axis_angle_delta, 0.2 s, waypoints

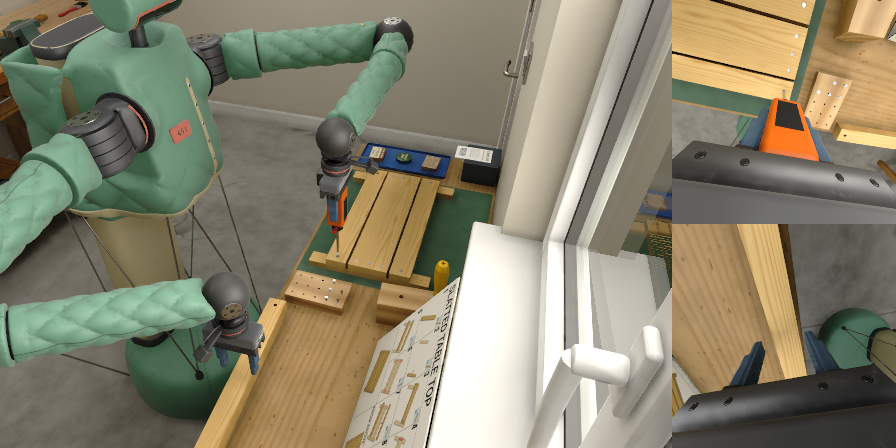R 502 -482 79, 0 0 -100, -100 -5 0, 57. L 579 -67 192, 2 0 -100, 0 -100 0, 42. Base. Camera 903 -1049 1009, -24 73 -64, 95 32 0

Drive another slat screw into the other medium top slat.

right position: 0.0 0.0 0.0; rotation: -0.35 0.93 -0.06 0.1
left position: 0.0 0.0 -0.9; rotation: -0.32 0.63 -0.71 0.3; gripper: 3.2
base: 0.0 0.0 0.0
